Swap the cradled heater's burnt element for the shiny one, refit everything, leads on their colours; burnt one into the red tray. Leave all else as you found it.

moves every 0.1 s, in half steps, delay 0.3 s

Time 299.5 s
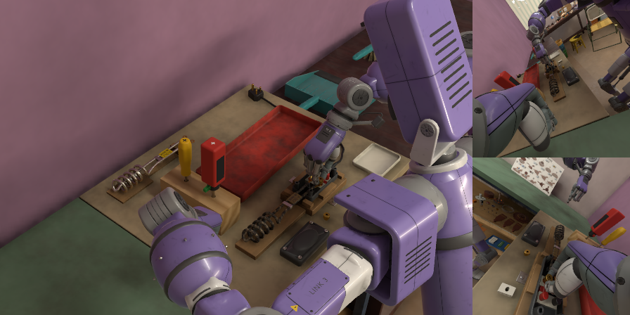C540 R557756538501600501431501427001t514536623i515561626m507544568r490540559e641691574 L490736457500600500451500413000t521456580i517454624m506456575r490460566e512693375

R504500495499386498500
R505500497500386500500e402496478
R503502498502386499500t504513496m500501499r500501499e405484471
R504502499503386498500
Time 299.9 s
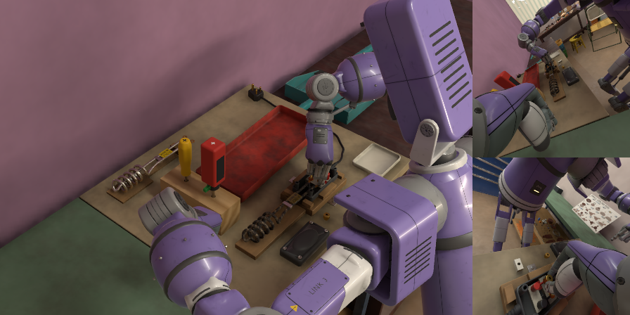C540 R557756538500600500504500400002t513535623i516560625m507544565r490541557e624697573 L490736457500600500451500413000t521456580i517454624m506456575r490460566e512693375

R506502501502386499500e432472469
R507502503502384499500t503514496i502490497e438456467
R505500504502398499500e455448470
R502500503502440499500
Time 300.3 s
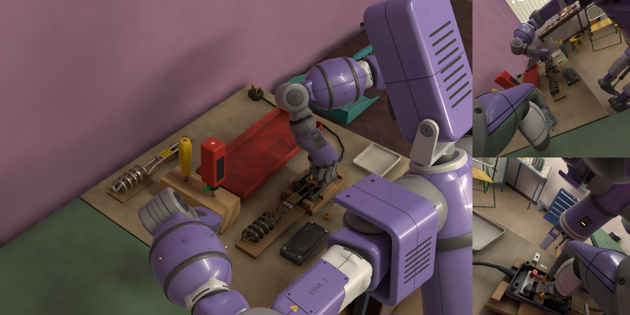C540 R557756537499600500577501436001t514534624i516557625m507545563r490543556e605696568 L490736457500600500451500413000t521456580i517454624m506456575r490460566e512693375

R502502503502478499500
hold
hold
R500500500500500500500
